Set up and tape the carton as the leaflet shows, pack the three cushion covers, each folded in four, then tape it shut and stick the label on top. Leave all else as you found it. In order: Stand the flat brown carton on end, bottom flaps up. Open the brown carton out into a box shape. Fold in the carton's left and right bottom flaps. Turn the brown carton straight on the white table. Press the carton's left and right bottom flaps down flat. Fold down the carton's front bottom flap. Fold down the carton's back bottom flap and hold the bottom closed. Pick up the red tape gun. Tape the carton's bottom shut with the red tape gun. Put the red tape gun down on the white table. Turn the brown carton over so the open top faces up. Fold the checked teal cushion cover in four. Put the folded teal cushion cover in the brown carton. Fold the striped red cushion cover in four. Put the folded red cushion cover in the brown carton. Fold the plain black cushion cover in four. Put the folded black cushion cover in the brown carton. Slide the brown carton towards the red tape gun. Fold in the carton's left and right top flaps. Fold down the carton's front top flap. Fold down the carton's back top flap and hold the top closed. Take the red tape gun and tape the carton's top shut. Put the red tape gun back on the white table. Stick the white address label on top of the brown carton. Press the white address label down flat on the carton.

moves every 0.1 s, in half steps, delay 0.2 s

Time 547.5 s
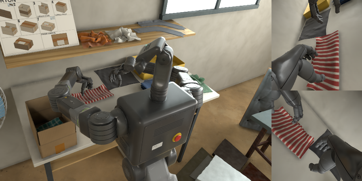C537 R491726569500600500426500567057t515511624i521583625m504583625r487584621l472586610e587677533 L445735551500600500455500411066t515494625i521413626m504413626r487412621l473413609e432674453

R535480477 L530506488500530500500
R533480480 L528508489500528500500
R533482478e534486498 L530510488500530500500
R535482477 L528512489500530500500
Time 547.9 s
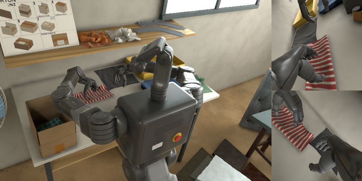C537 R498723565500600501426500567057t515511624i521583625m504583625r487584621l472586610e593676533 L451736549500600500438500422066t515494625i521413626m504413626r487412621l473413609e435676455

R533480480 L526510489500530500500
R525484483 L523510490500524500500
R516488487 L517506491500516500500
R508492490 L507502495500508500500
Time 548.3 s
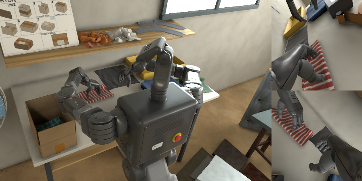C537 R506719561500600501426500567057t515511624i521583625m504583625r487584621l472586610e602673532 L458739547500600500421500438066t515494625i521413626m504413626r487412621l473413609e440679459

hold
hold
hold
hold
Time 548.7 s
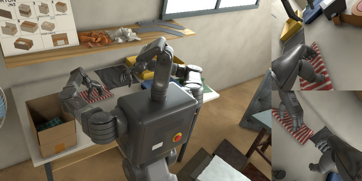C537 R507718560500600500426500567057t515511624i521583625m504583625r487584621l472586610e603673531 L459740547500600500419500441066t515494625i521413626m504413626r487412621l473413609e441679459

hold
R497498496 L497498496
hold
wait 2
B501500500
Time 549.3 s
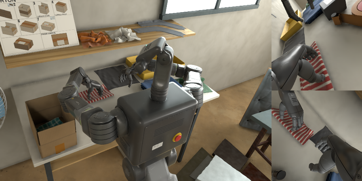C537 R506718560500600500426500567057t515511624i521583625m504583625r487584621l472586610e603673531 L458740547500600500419500441066t515494625i521413626m504413626r487412621l473413609e441679459

B509500500
B521500500
B530500499
B532500499
B524500500
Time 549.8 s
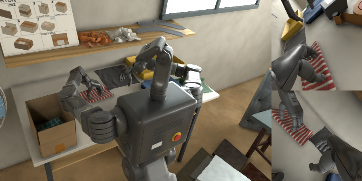C537 R504718564500600501426499567057t515511624i521583625m504583625r487584621l472586610e599673538 L456739551500600501419500441066t515494625i521413626m504413626r487412621l473413609e438679466

hold
hold
hold
hold
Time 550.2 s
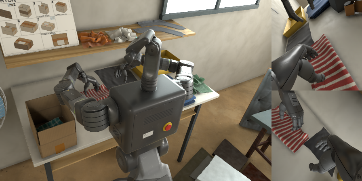C537 R498720573501600499426501567057t515511624i521583625m504583625r487584621l472586610e596673543 L450742560500600499419500441066t515494625i521413626m504413626r487412621l473413609e434679471

hold
hold
hold
hold
